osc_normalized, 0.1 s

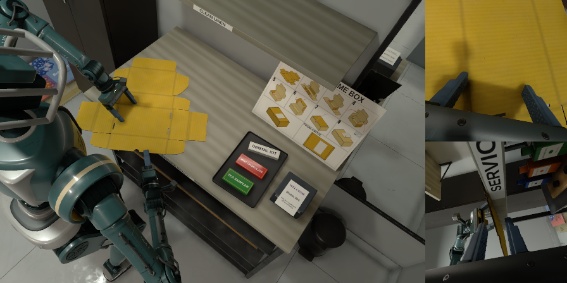R 317 -104 0, 60 80 -1, 1 -2 -100, 30. L 404 97 18, 16 -53 -83, -96 -29 0, 89. Base. Camera -31 -596 1095, 45 27 -85, 64 -76 9

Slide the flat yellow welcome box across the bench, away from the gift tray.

[0.000, 0.000, 0.000, 0.000, 0.000, 0.000, 0.46, 0.000, 0.000, 0.000, 0.000, 0.000, 0.000, -0.64, 0.000, 0.000, 0.000]
